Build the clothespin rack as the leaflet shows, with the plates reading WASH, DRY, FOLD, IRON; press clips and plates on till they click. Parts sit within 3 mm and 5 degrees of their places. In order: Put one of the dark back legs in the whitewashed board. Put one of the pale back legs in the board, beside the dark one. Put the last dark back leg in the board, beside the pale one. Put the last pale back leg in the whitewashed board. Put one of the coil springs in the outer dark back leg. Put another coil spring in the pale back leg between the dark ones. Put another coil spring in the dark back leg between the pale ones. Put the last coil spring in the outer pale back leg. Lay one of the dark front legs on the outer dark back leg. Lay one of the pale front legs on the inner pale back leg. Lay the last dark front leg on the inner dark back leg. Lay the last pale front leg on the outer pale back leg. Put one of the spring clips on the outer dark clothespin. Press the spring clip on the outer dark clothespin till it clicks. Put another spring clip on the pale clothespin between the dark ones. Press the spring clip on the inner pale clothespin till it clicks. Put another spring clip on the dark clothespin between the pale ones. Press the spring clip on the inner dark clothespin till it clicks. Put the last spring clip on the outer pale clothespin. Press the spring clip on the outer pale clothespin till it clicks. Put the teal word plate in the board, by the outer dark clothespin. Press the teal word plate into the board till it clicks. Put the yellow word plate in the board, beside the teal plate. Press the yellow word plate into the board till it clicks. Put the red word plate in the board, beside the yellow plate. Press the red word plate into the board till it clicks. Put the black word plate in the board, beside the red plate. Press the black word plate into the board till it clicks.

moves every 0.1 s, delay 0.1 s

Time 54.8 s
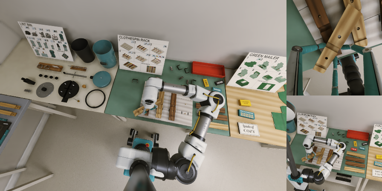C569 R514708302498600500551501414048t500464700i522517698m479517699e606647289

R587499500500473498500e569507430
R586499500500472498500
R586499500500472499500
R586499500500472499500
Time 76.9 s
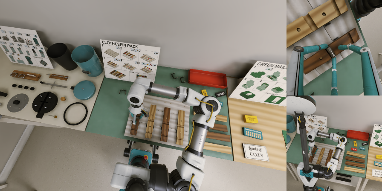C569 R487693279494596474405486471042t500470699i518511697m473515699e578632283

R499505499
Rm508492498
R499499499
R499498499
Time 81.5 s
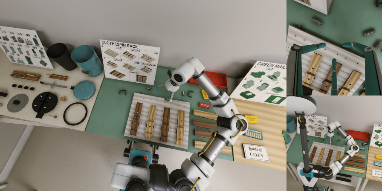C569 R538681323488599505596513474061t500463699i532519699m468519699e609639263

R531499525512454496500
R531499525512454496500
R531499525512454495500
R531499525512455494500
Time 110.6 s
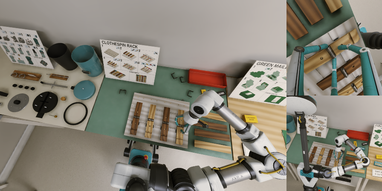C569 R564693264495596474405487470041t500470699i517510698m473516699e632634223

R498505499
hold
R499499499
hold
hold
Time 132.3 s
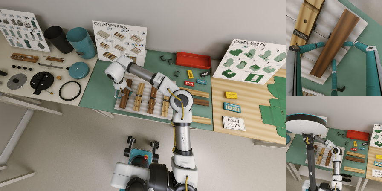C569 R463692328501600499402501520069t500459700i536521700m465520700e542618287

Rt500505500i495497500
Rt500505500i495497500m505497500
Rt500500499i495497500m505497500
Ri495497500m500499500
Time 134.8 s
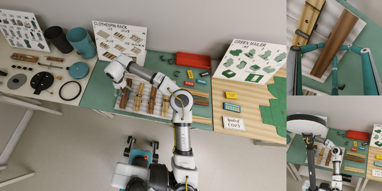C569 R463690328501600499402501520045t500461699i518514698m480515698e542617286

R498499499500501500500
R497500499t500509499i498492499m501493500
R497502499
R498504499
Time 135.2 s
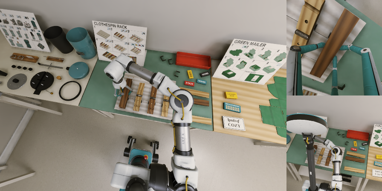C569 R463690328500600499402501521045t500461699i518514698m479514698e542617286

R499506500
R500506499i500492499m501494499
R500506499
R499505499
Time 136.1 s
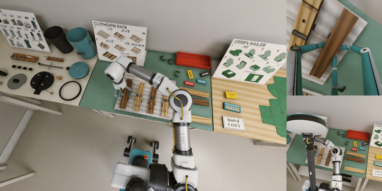C569 R462693328501600499402501521046t500460700i518513698m479514698e541618287

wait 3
Rt500505499i500496500m500497500
Rt500501500i500500501m501500500
Rt500499500i501500500m499500500
Rt500499500i502501500m498501500
Rt500498500i503501499m497501500
Rt500497500i503501500m497501500
Rt500492500i512505501m488506501
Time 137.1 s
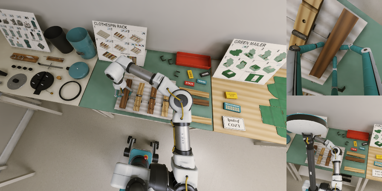C569 R462693328500600499402501521052t500457700i521515698m476515698e541618287

Rt500491500i518508501m484508501
Rt500495500
Rt500501500i509504500
Rt500503500
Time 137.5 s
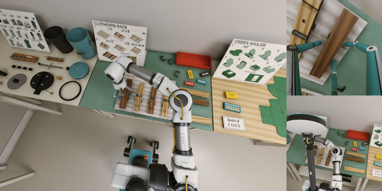C569 R462693328500600499402501521080t500449700i538522699m462523699e541618287

Rt500504500m499500500
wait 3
Rt500503500i498498500m502498500
Rt500505500i496497500m504497500
Rt500505500
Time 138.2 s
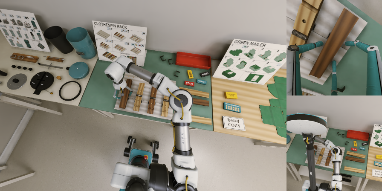C569 R462693328500600499402501521079t500454700i539523699m461523699e541618287

Rt500505500i496498500m504498500
Rt500505500i496498500m504498500
Rt500501500i496498500m504498500
Rt500499500i496498500m504498500
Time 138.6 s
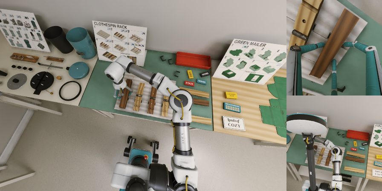C569 R462693328500600499402501521067t500460700i534520699m466520699e541618287

Ri496498500m504498500
Ri496498500m504497500
Ri496497500m504497500
Ri496497500m504497500
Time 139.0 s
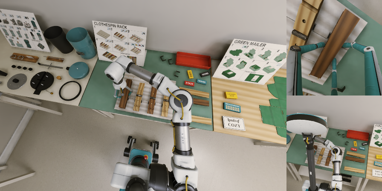C569 R462693328500600499402501521060t500459700i530517699m470517699e541618287

Ri496497500m504498500
Ri496497500m504498500
Ri496497500m504497500
Ri496497500m504497500
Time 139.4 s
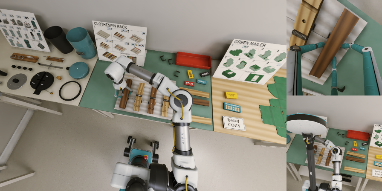C569 R462693328500600499402501521054t500459700i525515700m475515700e541618287

Ri495497500m499500500
Ri495497500
Rt500501500i495497500
Ri495496500
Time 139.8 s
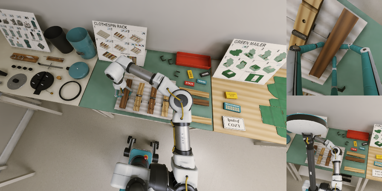C569 R462693328500600499402501521051t500458700i520513700m475514700e541618287

Rt500504499i496496498m504497499
R500499500t500509498i492493496m510494497
Rt500510498i492492496m510494497
Rm507495498
Ri495491498m503495499
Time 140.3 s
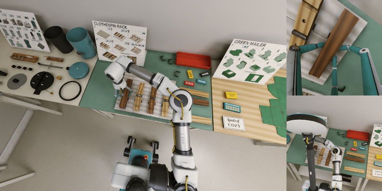C569 R463693328500600499402501521043t500459699i516513699m481513698e542618287

Rm501495499
Ri496491498m501494499
hold
Ri497491498
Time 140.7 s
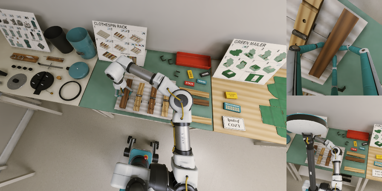C569 R463693328500600499402501521043t500459699i516512699m481512698e542618287

hold
R499496499i498490499m501495500
R499492499
R499490499
R499492498
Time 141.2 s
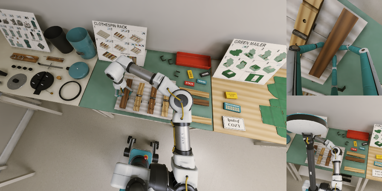C569 R463692328500600499402501521043t500458699i517511699m481512699e541618287

Ri497491498m500494499
R499498499
hold
hold
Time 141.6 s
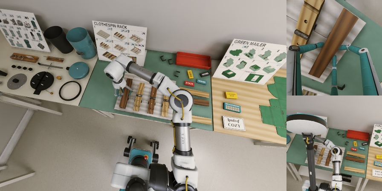C569 R463690328500600499402501521043t500458699i517511699m481511699e541617286

hold
R497500499
R496501499501500500500
R496502499
R497504499
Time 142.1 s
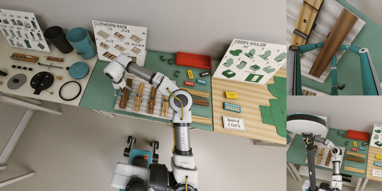C569 R462691328500600500402500521043t500458699i516511699m481511699e541617286

R498505499
R499506499
R499506499
R499505499
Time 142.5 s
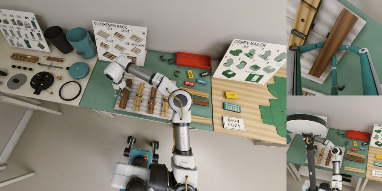C569 R462692328500600500402500521043t500458699i516511699m481511699e541618287

R499504499
hold
R499499500
hold
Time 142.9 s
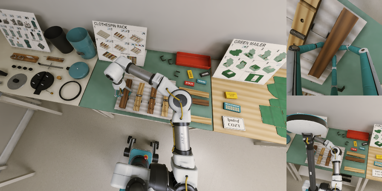C569 R462693328500600500402500521043t500458699i516511699m481511698e541618287

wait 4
Rt500506500i499495499m500497500
Rt500501500i500499500m500499500
Rt500499500i501500500m499500500
Rt500499500i501501500m498501500
Rt500498500i502501500m497501500
Rt500498500i503501500m497501500
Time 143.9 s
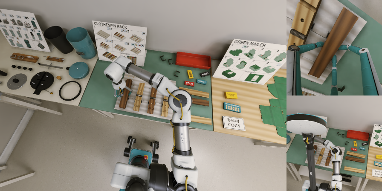C569 R461693328500600500402500521047t500455699i517512699m480512699e541618287

Rt500493500i510505500m490505500
Rt500489500i518509500m482510501
Rt500493500i519510500
Rt500499500
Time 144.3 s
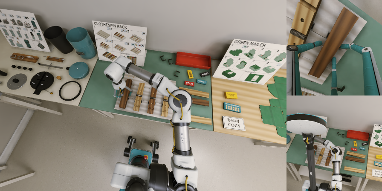C569 R461693328500600500402500521067t500448699i527517699m469517699e541618287

Rt500503500m497502500
Rt500504500
Rt500504500
Rt500504500
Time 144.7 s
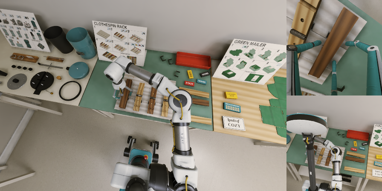C569 R461693328500600500402500521083t500448699i540524699m460523700e541618287

Rt500504500
hold
R500498499i499499500m501499500
R501486499500499500500t500503500i497498500m504498500
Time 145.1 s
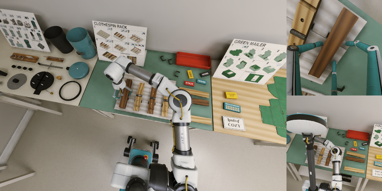C569 R461693328500600500402500521080t500453699i540524699m460523700e541618287

R504471500500498500500t500512499i486491498m515492498
R522465503500493500500t500501500i499499500m501499500
R545468507500486500500t500498500m496502500
R568480512500479500500i507504501
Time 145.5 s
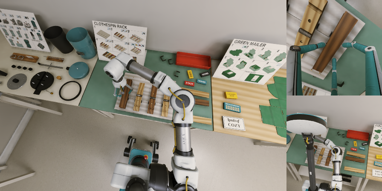C569 R468684329500600500401500514070t500457699i536520699m465520699e546614286

R581489515500475500500
R585496515500474499500
R586498515500473499500
R586499515500473499500
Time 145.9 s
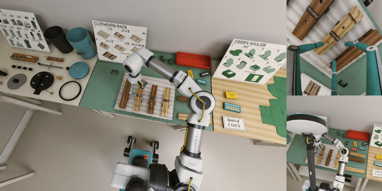C569 R490682333500600501401500490075t500456699i538522699m462522699e562614283

R586499516499473499500
R586499516499473499500
R586499515499473499500
R586499515500473499500
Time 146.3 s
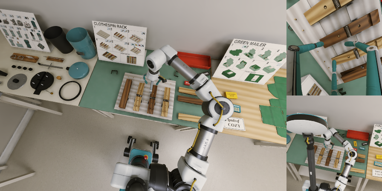C569 R518682338500600500408500460075t500456699i538522699m462522699e581618278

R586499515500473499500
R586499516500473499500e536510479
R586499516500473500500e531509481
R586499515500473500500
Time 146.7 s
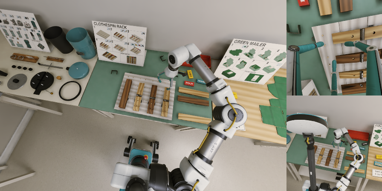C569 R550682344500600500427500432075t500456699i538522699m462522699e597622269

R586498515501473499500
R586499515501473499500
R585499515501473499500
R584500515500474499500
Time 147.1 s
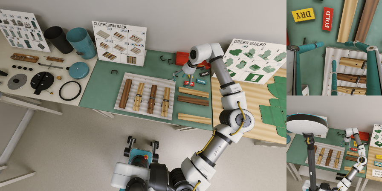C569 R574682349499600500447500415075t500456699i538522699m462522699e603624266

R580501514500475499500
R566508511500479499500
R547516507501485499500
R526516504501491499500
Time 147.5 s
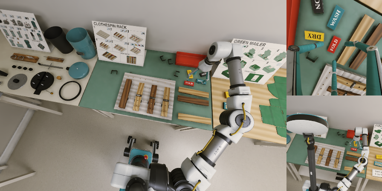C569 R599683354499600499471499404075t500456699i538522699m462522699e604627265

hold
R503503500
hold
hold
hold
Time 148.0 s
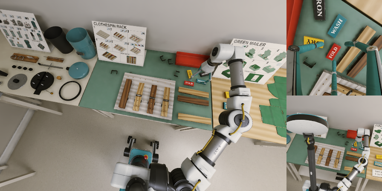C569 R604687354500600500476500403075t500456699i538522699m462522699e605629265

R494501484
R490503468
R487506451
R486509444e539504455
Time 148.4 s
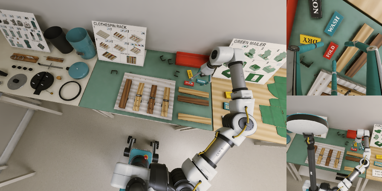C569 R602688347500600501476501403075t500456699i538522699m462522699e612629258

R486517447500500500500
R487525455
R490530470
R494530484
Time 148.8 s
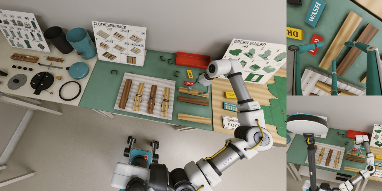C569 R598694333501600501476501403075t500456699i538522699m462522699e620630247

R497521494
hold
hold
hold
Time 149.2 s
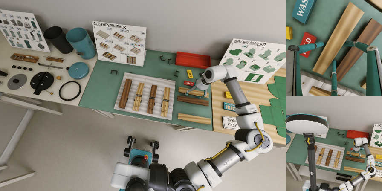C569 R597701331500600501476501403075t500456699i538522699m462522699e622634244

hold
Rt500505500i496498500m504498500
hold
Rt500505500i496498500m504498500
Rt500505500i496498500m504498500
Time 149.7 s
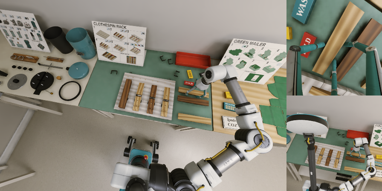C569 R598701331500600500476500403067t500460699i535520699m465520699e622634244

Ri496498500m504498500
Rt500505500i496497500m504498500
Rt500499500i496497500m504497500
Ri496497500m499500500
Ri496497500
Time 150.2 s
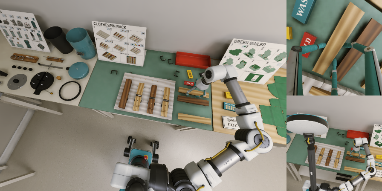C569 R598701331500600500476500403060t500463700i531518700m470518699e622634244

Rt500506499i498498499m503497499
Rt500511498i494495498m511493498
Rm510494498
Ri494494499m506494499
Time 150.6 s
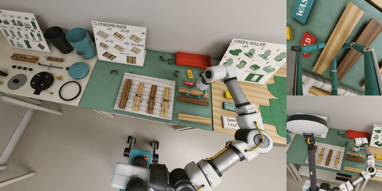C569 R598701331500600500476500403056t500463699i528517699m472517699e622634244

Ri495493499m501494500
Ri496492499
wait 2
R499484499i497492499m501493499
R496469499500499500500
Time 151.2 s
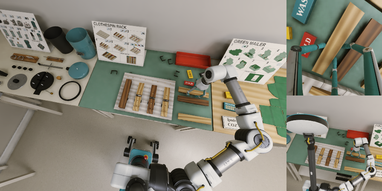C569 R598701331500600500476500403053t500463699i526517699m474517699e622634244

R481456498500492500500
R463455496500484500500t500509499i499491499m501494499
R442466495500475500500
R428481493500469499500e484490519
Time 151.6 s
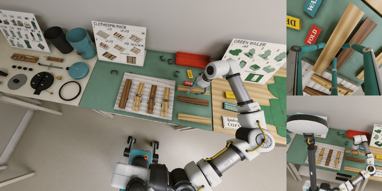C569 R589687330500600501490501401053t500462699i526516699m474516699e620629247

R419491492500465500500i498493499m499494500e480492525
R416496491500464500500e478495527
R416498491500463500500e476496528
R416499491500463501500e472497531
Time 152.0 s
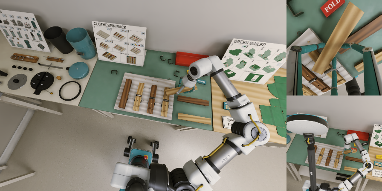C569 R566686329500600501524501403053t500462699i526516699m474515699e615627253

R415499491500463501500e468497533
R415499491500463501500e464497534
R415499491500463500500
R416498491500463500500
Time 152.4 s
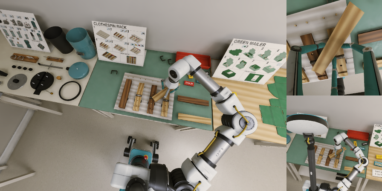C569 R539686326500600500562500421053t500462699i526516699m474515699e605625264

R416498491500464501500
R417499491500464501500
R421500492500466501500
R428500492501469501500
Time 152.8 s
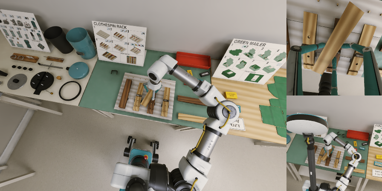C569 R513686324500600500588500452053t500462699i526516699m474515699e590624275

R443504494501475501500e462502518
R460507495501482501500
R478507497500490500500
hold
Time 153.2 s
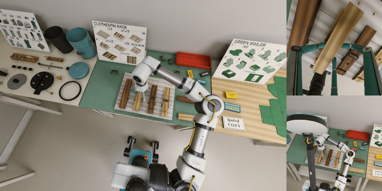C569 R495687322499600500598501478053t500462699i526516699m474515699e576624282

R496500499
R498499499
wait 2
R499500499
R499502498
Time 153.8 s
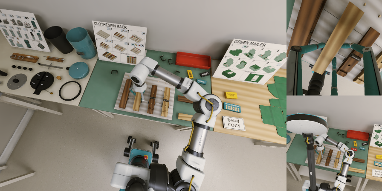C569 R494688322499600500598501480053t500462699i526516699m474515699e574624283

R499503498
R499504498
R499504499
R499504499
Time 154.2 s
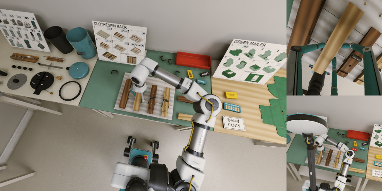C569 R494689322499600500598501480053t500462699i526516699m474515699e574625283

R499505499
R499505499
R499505499
R499504499
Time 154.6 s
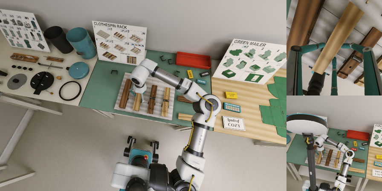C569 R494692322499600500598501480053t500462699i526516699m474515699e574626283

R499503499
hold
R499502499499499500500
hold
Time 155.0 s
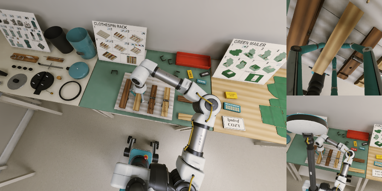C569 R494692322499600500598501480053t500462699i526515699m474515699e575626284

hold
R498501499500500500500
R499499499
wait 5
Rt500505499i499497499m500497499
Rt500501500i500500501m500500501
Rt500499500i501500500m499500500
Rt500499500i502500500m498501500
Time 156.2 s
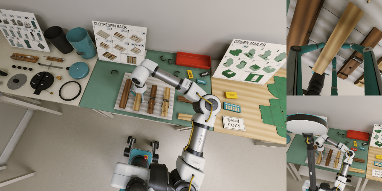C569 R494692322499600500598501481055t500460699i527517699m473516699e575626284

Rt500498500i502501500m497501500
R498499499t500497500i503501500m497501500
Rt500492500i511506500m489506500
Rt500492500i512506500m489506500
R499499499t500496500
Rt500501500
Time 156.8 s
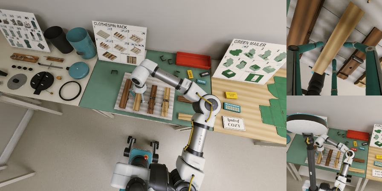C569 R494692322499600500598501481075t500453699i537522699m463521699e575626284

hold
hold
hold
R501484499500501500500t500503500i497498500m503498500
R508470498500504500500t500511498i486492498m514492498
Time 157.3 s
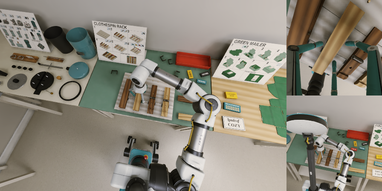C569 R494692322499600500598501481079t500453699i540523699m461523699e575626284

R529464497500514500500t500504500i495497500m505497500
R553471495500524499500t500498501i503502501m496502501
R573484493500533499500m492505501
R583492492500537500500
